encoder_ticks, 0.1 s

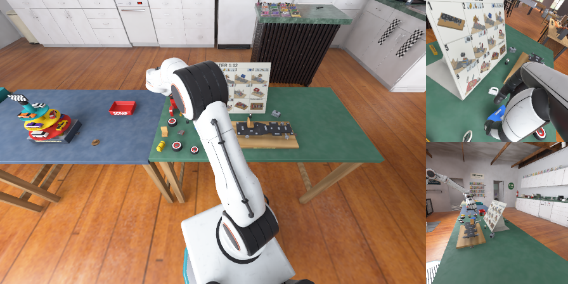R joints -9 34 86 -67 85 110, 703 -56 117, 21 -7 -98, -24 -97 2, 22, tips 21 36 176, 21 97 178, 9 62 105, -14 57 94, -31 56 84. Torso joints 524. Base. Camera 11 127 733, 56 -24 -79, -39 -92 0
1944,2437,3022,1287,3017,3303,22,21,36,176,21,97,178,9,62,105,-14,57,94,-31,56,84,524,0,0,2048

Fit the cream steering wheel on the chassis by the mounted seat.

1920,2489,2945,1300,3039,3270,23,21,35,176,21,97,178,9,61,105,-15,57,93,-30,56,84,524,0,0,2048
